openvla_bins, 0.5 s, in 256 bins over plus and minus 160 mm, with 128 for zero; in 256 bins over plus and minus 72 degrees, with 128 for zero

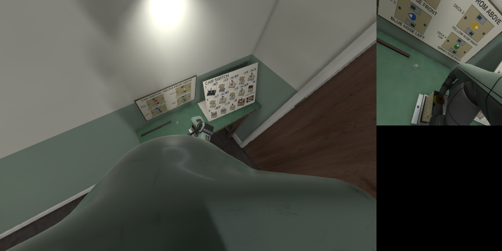R 50 20 992, -1 43 90, -25 -87 42, 13, tips 22 34 128, 23 79 130, 8 53 82, -13 49 74. Camera 965, 0 -45 -89

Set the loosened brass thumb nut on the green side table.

128 129 127 128 149 170 28 128 128 128 128 128 128 128 127 132 128 128 130
